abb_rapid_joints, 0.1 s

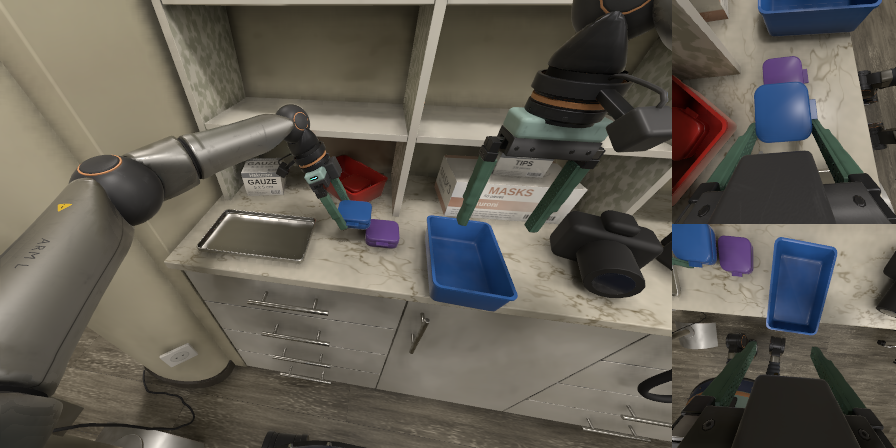R joints 132 37 -106 95 -56 98 -124, 409 -169 216, 0 0 -100, 0 -100 0, 80. L joints 96 21 -95 56 119 -75 -58, 575 63 65, 0 -46 -89, -100 0 0, 74. Torso joints 155. Camera 123 13 432, 74 12 -66, 15 -99 0
T_ROB_R: MoveAbsJ [131.9,36.5,-105.5,94.6,-56.3,98.0,-124.1], vmax, fine, tool0;
T_ROB_R: g_MoveTo 80.0;
T_ROB_L: MoveAbsJ [96.4,20.5,-95.2,56.1,119.5,-75.4,-57.6], vmax, fine, tool0;
T_ROB_L: g_MoveTo 74.4;
Set_torso [154.8];

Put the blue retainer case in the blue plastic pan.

T_ROB_R: MoveAbsJ [131.8,36.6,-105.6,94.9,-56.4,97.8,-124.0], vmax, fine, tool0;
T_ROB_L: MoveAbsJ [98.2,16.0,-96.1,57.3,120.2,-73.2,-52.5], vmax, fine, tool0;
T_ROB_L: g_MoveTo 64.0;
Set_torso [156.2];
